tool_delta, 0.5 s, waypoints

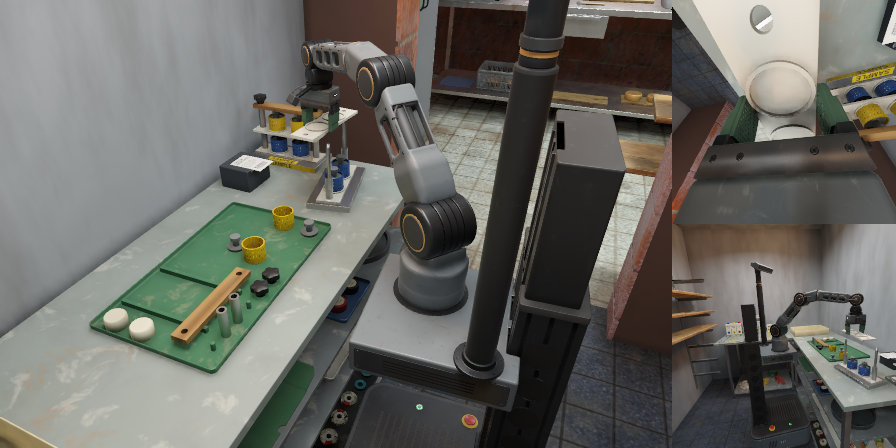R -53 526 1318, 0 100 0, -86 0 51, 71. Base. Camera 1575, -1 55 84, 100 2 0

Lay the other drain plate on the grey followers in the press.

R451487517500499465492 B500500500
